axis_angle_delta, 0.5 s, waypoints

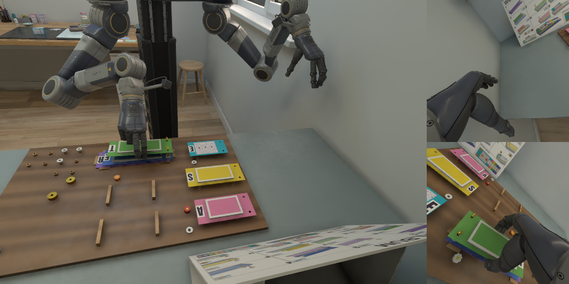R 439 -225 859, 0 -4 -100, 97 -25 1, 69, tips 15 4 124, 24 88 125, 6 87 125, -10 41 60, -21 40 55. L 495 337 1032, 4 1 -100, -99 -10 -4, 96, tips 15 12 123, 21 -106 124, 4 -106 125, -13 -107 122, -28 -104 102. Base. Camera 1000 -305 1311, -67 41 -62, 47 88 8

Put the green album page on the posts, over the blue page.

right position: 0.1 -0.1 -0.6; gripper: 5.4; thumb: 0.0 0.4 0.0; index: 0.0 -0.2 0.0; middle: 0.0 -0.2 0.1; ring: 0.0 0.0 0.0; little: 0.0 0.0 0.0
left position: 0.0 0.0 0.0; thumb: 0.0 0.0 0.0
base: 0.0 0.0 0.0
